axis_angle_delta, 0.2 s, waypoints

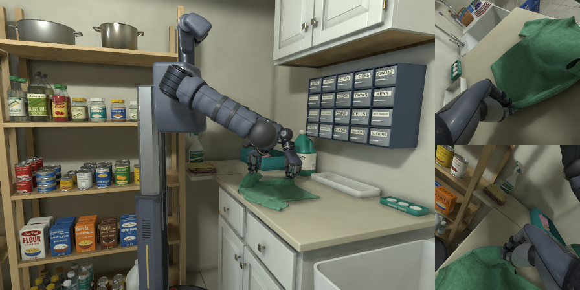R 345 148 991, -7 16 -98, -39 90 18, 0, tips 15 42 125, 21 50 125, 4 52 127, -13 47 122, -28 49 110. L 538 211 954, -9 17 -98, -39 90 19, 0, tips 14 -39 126, 22 -50 126, 4 -51 127, -12 -47 122, -28 -49 109. Base. Camera 288 -1078 1286, -9 99 -13, 100 10 1

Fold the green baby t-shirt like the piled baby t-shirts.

right position: 0.9 -2.0 0.5; rotation: 0.91 0.41 0.06 2.8; thumb: 0.1 1.6 -0.6; index: -0.1 -0.9 -0.3; middle: 0.1 -0.7 -0.3; ring: 0.0 0.1 0.0
left position: 0.4 -0.8 0.2; rotation: 0.95 0.30 0.04 3.2; thumb: 0.2 -2.0 -0.7; index: -0.2 0.9 -0.4; middle: 0.0 0.6 -0.3; ring: 0.0 0.0 0.0; little: 0.0 -0.1 0.0
base: 0.0 0.0 0.0
